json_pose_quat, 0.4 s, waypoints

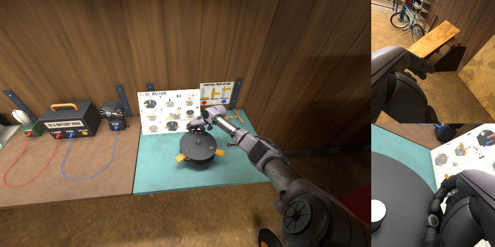R 487 -652 125, 0 0 -100, 99 14 0, 13, tips 15 27 109, 23 66 109, 5 43 74, -11 40 66, -27 38 59. L 538 460 522, 71 41 -57, 50 -87 0, 96, tips 15 12 123, 26 -105 124, 5 -106 125, -16 -106 122, -40 -102 103. Base. Head -58 45. Camera 203 -69 854, 37 -60 -71, -85 -53 0
{"right": {"position": [0.487, -0.652, 0.125], "rotation": [0.000, 0.655, 0.755, -0.002], "gripper": 0.013, "thumb": [0.015, 0.027, 0.109], "index": [0.023, 0.066, 0.109], "middle": [0.005, 0.043, 0.074], "ring": [-0.011, 0.040, 0.066], "little": [-0.027, 0.038, 0.059]}, "left": {"position": [0.538, 0.460, 0.522], "rotation": [0.120, -0.856, -0.229, -0.447], "gripper": 0.096, "thumb": [0.015, 0.012, 0.123], "index": [0.026, -0.105, 0.124], "middle": [0.005, -0.106, 0.125], "ring": [-0.016, -0.106, 0.122], "little": [-0.040, -0.102, 0.103]}, "base": [0.000, 0.000, 0.000], "head": [-1.016, 0.784]}

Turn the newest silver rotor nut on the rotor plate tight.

{"right": {"position": [0.488, -0.654, 0.125], "rotation": [-0.003, 0.742, 0.670, 0.000], "gripper": 0.005, "thumb": [0.015, 0.032, 0.109], "index": [0.022, 0.061, 0.109], "ring": [-0.012, 0.040, 0.065]}}
